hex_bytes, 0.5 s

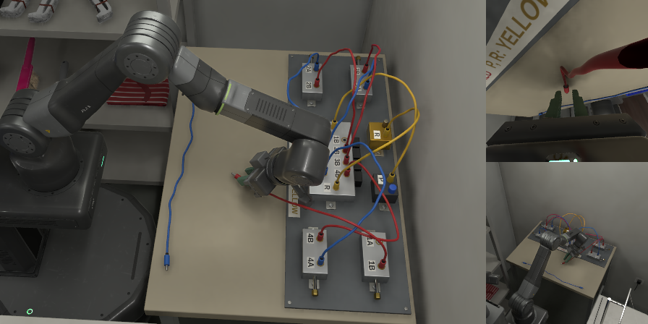R 9 1112 740, -52 77 38, -60 0 -80, 20. Base. Camera 1948, 0 82 57, 100 0 0

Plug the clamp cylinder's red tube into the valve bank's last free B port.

81B7FF91A800800800D07800800800
